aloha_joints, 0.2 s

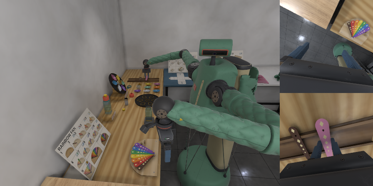R joints 81 102 -96 83 -86 75 -96, 442 -979 45, 0 0 -100, -97 23 0, 30. L joints 8 100 9 112 106 -103 23, 556 613 383, 0 0 -100, 0 -100 0, 110. Torso joints 601. Base. Camera 668 1115 934, -5 -88 -47, -99 9 -7
[0.147, 1.740, 0.165, 1.947, 1.846, -1.793, 0.409, 1.00, 1.419, 1.780, -1.679, 1.446, -1.507, 1.311, -1.678, 0.27, 0.601, 0.000, 0.000, 0.000]

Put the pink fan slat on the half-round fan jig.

[0.146, 1.741, 0.166, 1.947, 1.847, -1.792, 0.409, 1.00, 1.420, 1.783, -1.659, 1.449, -1.510, 1.334, -1.677, 0.24, 0.601, 0.000, 0.000, 0.000]
